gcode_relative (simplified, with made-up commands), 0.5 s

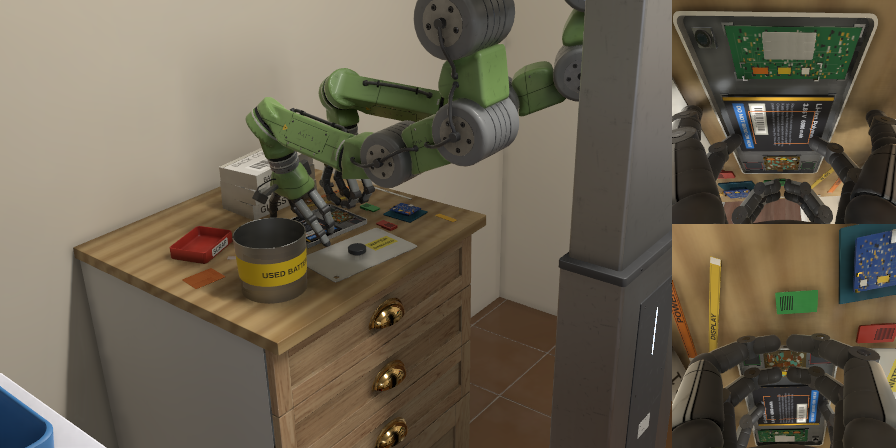R 498 21 918, 0 0 -100, -99 13 0, 5, tips 18 -10 131, 18 10 130, -18 10 130, -18 -10 130. L 514 134 909, -2 -27 -96, 99 -14 2, 126, tips 19 90 138, 18 -90 139, -18 -56 145, -18 37 143. Base. Camera -632 1231 1628, 63 -65 -41, -74 -67 -6

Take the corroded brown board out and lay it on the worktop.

T1 G91 G1 X-0.2 Y0.6 Z-5.3 A0.0 B0.0 C0.0 S49.9
T1 M100 (thumb) 0.0 -17.5 0.8
T1 M100 (index) 0.0 16.8 1.8
T1 M100 (middle) 0.0 18.3 0.4
T1 M100 (ring) 0.0 -17.7 1.4
